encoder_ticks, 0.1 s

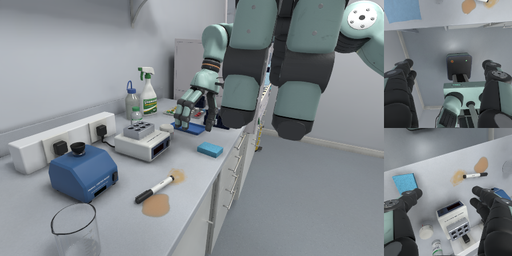R joints 0 50 4 55 -30 85 -92, 762 -184 1048, 7 32 -95, 33 89 32, 115, tips 0 -72 177, 15 65 178, -15 66 178. L joints -19 16 1 80 -55 110 76, 536 189 1265, 0 0 -100, 0 -100 0, 152, tips 0 92 177, 15 -91 178, -15 -91 178. Torso joints 528. Camera 530 399 1290, 36 -85 -38, -91 -41 5
2052,2612,2093,2671,1709,3019,998,115,0,-72,177,15,65,178,-15,66,178,1829,2235,2060,2962,1426,3300,2910,152,0,92,177,15,-91,178,-15,-91,178,528

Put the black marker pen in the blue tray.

2040,2628,2105,2657,1679,3034,914,98,0,-64,177,15,54,178,-15,55,178,1830,2235,2060,2962,1426,3300,2910,152,0,92,177,15,-91,178,-15,-91,178,528
